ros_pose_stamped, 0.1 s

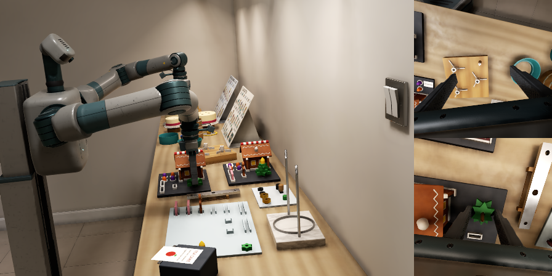R 542 -49 47, 0 0 -100, -5 -100 0, 55. L 553 451 226, 0 0 -100, -28 96 0, 128. Base. Camera 411 -1873 643, 10 97 -23, 99 -13 -8
right_pose: {position: {x: 0.5418, y: -0.0486, z: 0.0469}, orientation: {x: 1.000, y: -0.025, z: -0.001, w: 0.002}}
right_gripper: {position: 0.0547}
left_pose: {position: {x: 0.5531, y: 0.4508, z: 0.2255}, orientation: {x: 0.140, y: -0.990, z: 0.001, w: 0.001}}
left_gripper: {position: 0.1280}
base: {forward: 0.0000, left: 0.0000, turn_left: 0.000}

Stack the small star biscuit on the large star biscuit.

right_pose: {position: {x: 0.5414, y: -0.0482, z: 0.0551}, orientation: {x: 1.000, y: -0.025, z: 0.000, w: 0.002}}
right_gripper: {position: 0.0617}
left_pose: {position: {x: 0.5530, y: 0.4509, z: 0.2255}, orientation: {x: 0.140, y: -0.990, z: 0.001, w: 0.001}}
base: {forward: 0.0000, left: 0.0001, turn_left: 0.001}
